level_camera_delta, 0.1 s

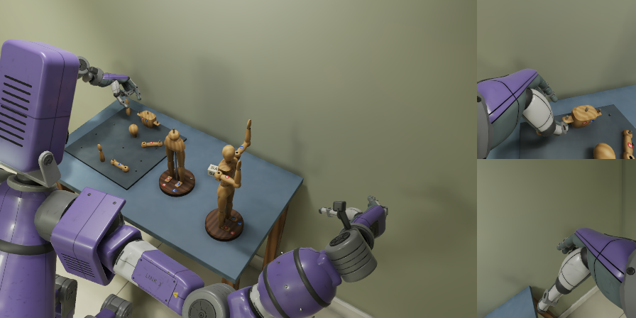R 289 735 589, -22 57 79, 96 0 27, 96, tips 15 -12 123, 21 106 124, 4 106 125, -13 107 122. L -334 1003 1264, 53 76 -37, -56 0 -83, 29, tips 15 -16 124, 15 -77 125, 6 -43 74, -10 -40 66. Base. Camera 1094, 4 71 70, 100 -6 0

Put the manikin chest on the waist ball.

R500500500i500500500r500500500 L512503491500500500501t500500500i500500500m500499499r500500500 B500500500
